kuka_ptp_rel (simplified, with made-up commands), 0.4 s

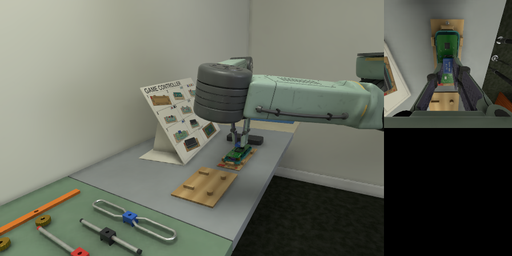R joints -46 97 81 126 79 94 9, 589 -114 69, 0 0 -100, -100 0 0, 21. Torso joints 619. Base. Camera 326 607 342, 52 -81 -28, -85 -53 -4

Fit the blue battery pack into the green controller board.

PTP_REL {A1 0.03, A2 -0.19, A3 0.38, A4 0.31, A5 0.36, A6 -0.23, A7 -0.27}
GRIP(15.7)
